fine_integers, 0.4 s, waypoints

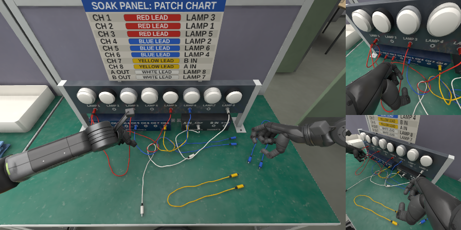R 346 -276 1027, -20 47 -86, 95 31 -6, 13, tips 17 27 106, 17 67 108, 6 43 74, -10 40 66, -21 39 60. L 444 167 928, 11 -43 -89, -78 -60 19, 12, tips 17 -28 106, 18 -66 108, 7 -43 74, -10 -40 66, -22 -39 60. Base. Head 0 47. Camera 70 -1 1485, 68 0 -73, 0 -100 0
34608,-27589,102747,-15809,-21355,-3648,1286,1740,2733,10598,1720,6691,10798,630,4347,7411,-1000,3995,6597,-2118,3869,6000,44429,16675,92770,24941,-11655,4191,1218,1692,-2762,10637,1760,-6626,10771,662,-4335,7429,-971,-4009,6609,-2159,-3920,5978,0,0,0,7,8207

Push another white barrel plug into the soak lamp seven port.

34577,-27577,102754,-15811,-21352,-3644,1321,1737,2728,10599,1726,6699,10787,629,4355,7382,-1006,3985,6590,-2089,3917,5971,42006,15417,91873,23955,-15758,4985,1267,1637,-2708,10682,1762,-6617,10774,664,-4344,7362,-973,-4008,6636,-2142,-3919,5981,1,4,-2,4,8198
